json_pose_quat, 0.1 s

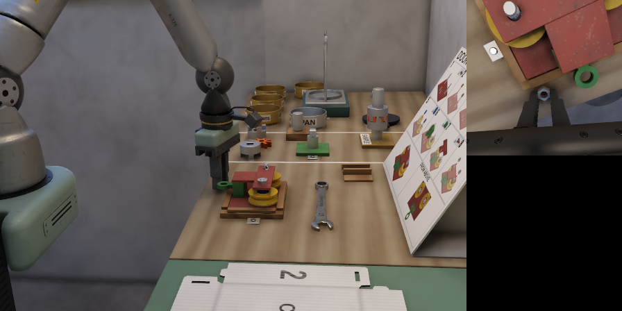R 299 -329 18, 0 0 -100, -95 31 0, 16. Camera -811 -531 459, 94 14 -32, 14 -99 -4
{"arm": {"position": [0.299, -0.329, 0.018], "rotation": [0.001, 0.586, -0.810, -0.001], "gripper": 0.016}}

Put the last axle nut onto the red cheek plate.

{"arm": {"position": [0.299, -0.331, 0.053], "rotation": [0.001, 0.586, -0.810, 0.000], "gripper": 0.000}}
